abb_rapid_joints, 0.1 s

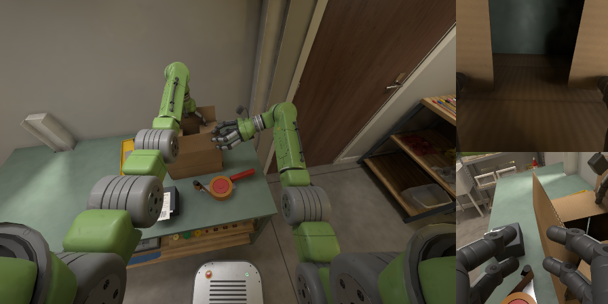R joints -1 3 75 27 114 -126 67, 539 41 1145, -11 92 -37, 98 5 -17, 29, tips 19 -23 147, 18 23 146, -18 19 146, -18 -22 146. L joints -1 66 0 39 47 -129 -31, 719 185 1055, 4 0 -100, -21 98 -1, 126, tips 18 74 147, 18 -74 146, -18 -74 146, -18 74 147. Torso joints 777. Base. Head 0 52. Camera 109 -1 1617, 61 0 -79, 0 -100 0
T_ROB_R: MoveAbsJ [-1.0,2.7,75.3,27.1,114.4,-125.8,67.0], vmax, fine, tool0;
T_ROB_R: g_MoveTo 29.3;
T_ROB_R: Set_thumb [18.7,-22.6,146.9];
T_ROB_R: Set_index [18.4,22.7,146.5];
T_ROB_R: Set_middle [-18.4,19.0,145.9];
T_ROB_R: Set_ring [-18.4,-22.4,146.4];
T_ROB_L: MoveAbsJ [-1.0,66.1,0.4,38.9,46.5,-129.0,-30.6], vmax, fine, tool0;
T_ROB_L: g_MoveTo 126.1;
T_ROB_L: Set_thumb [18.1,74.1,146.8];
T_ROB_L: Set_index [18.4,-74.1,146.3];
T_ROB_L: Set_middle [-18.4,-73.8,146.3];
T_ROB_L: Set_ring [-18.4,74.0,146.8];
Set_torso [777.2];
Set_base [0.0,0.0,0.0];
Set_head [-0.1,52.1];

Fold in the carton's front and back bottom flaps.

T_ROB_R: MoveAbsJ [-1.6,9.8,69.4,24.2,112.7,-123.8,64.2], vmax, fine, tool0;
T_ROB_R: g_MoveTo 29.0;
T_ROB_R: Set_index [18.4,23.0,146.5];
T_ROB_R: Set_middle [-18.4,23.9,146.9];
T_ROB_R: Set_ring [-18.4,-22.7,146.5];
T_ROB_L: MoveAbsJ [-1.0,65.9,0.2,38.9,46.3,-128.7,-30.7], vmax, fine, tool0;
T_ROB_L: Set_thumb [18.1,73.0,146.8];
T_ROB_L: Set_index [18.4,-71.3,148.3];
T_ROB_L: Set_middle [-18.4,-73.5,146.4];
T_ROB_L: Set_ring [-18.4,74.0,146.9];
Set_base [-0.1,-0.2,0.0];
Set_head [-0.2,52.0];
